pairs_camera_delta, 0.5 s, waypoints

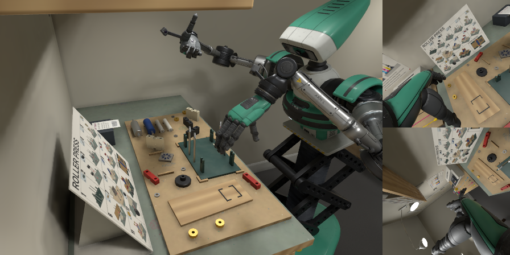R 2 -310 856, 24 -22 -95, -18 95 -27, 96, tips 15 -12 123, 21 106 124, 4 106 125, -13 107 122, -28 104 102. L 127 39 721, -1 88 48, 94 -16 31, 96, tips 15 12 123, 21 -106 124, 4 -106 125, -12 -107 122, -28 -104 102. Base. Camera 1415, 1 -88 -47

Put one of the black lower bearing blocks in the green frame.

R: position x=-91 y=-27 z=+56 rotation rx=-26.3 ry=+43.6 rz=-68.7 thumb thumb_x=+0 thumb_y=+0 thumb_z=+0 index index_x=+0 index_y=+0 index_z=+0 middle middle_x=+0 middle_y=+0 middle_z=+0 ring ring_x=+0 ring_y=+0 ring_z=+0 little little_x=+0 little_y=+0 little_z=+0 | L: position x=+0 y=+0 z=+0 | base forward=+0 left=+0 turn_left=+0.0
